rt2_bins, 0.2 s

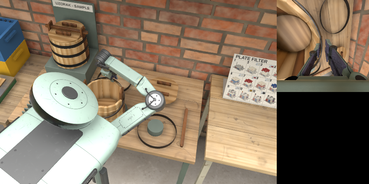R 639 197 249, 34 5 -94, 93 11 34, 15. Base. Camera -245 -530 1423, 56 35 -75, 55 -83 3

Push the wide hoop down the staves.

0 128 128 129 127 129 127 218 128 128 128
